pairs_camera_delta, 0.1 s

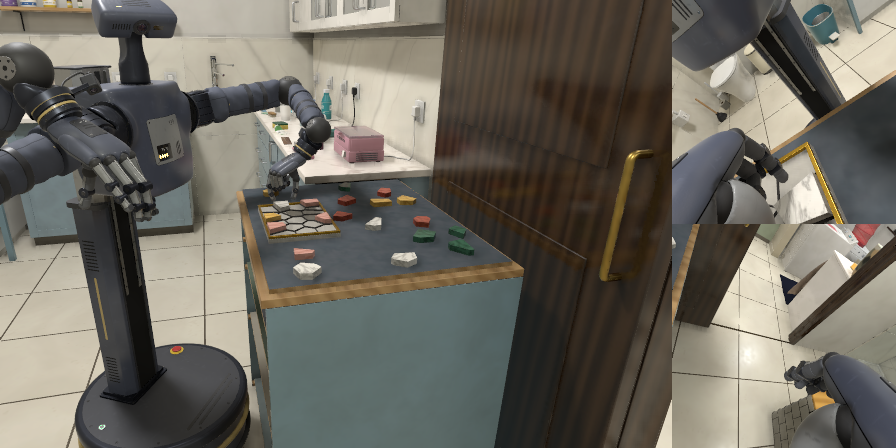R -334 -28 718, -1 93 36, 96 11 -25, 96, tips 15 -12 123, 21 106 124, 4 106 125, -13 107 122, -28 104 102. L -159 -83 1406, -3 93 36, 95 -9 31, 30, tips 15 -15 124, 15 -75 126, 6 -45 63, -11 -42 57, -22 -41 51. Base. Camera 1334, 1 -93 -36

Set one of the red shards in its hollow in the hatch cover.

R: position x=+0 y=+0 z=+0 | L: position x=+23 y=-21 z=+5 rotation rx=+0.0 ry=-3.3 rz=-1.3 grip=+14 thumb thumb_x=+0 thumb_y=+8 thumb_z=+0 index index_x=+0 index_y=-12 index_z=+0 middle middle_x=+0 middle_y=+2 middle_z=+6 ring ring_x=+0 ring_y=+0 ring_z=+5 little little_x=+0 little_y=+1 little_z=+4 | base forward=+0 left=+0 turn_left=+0.0
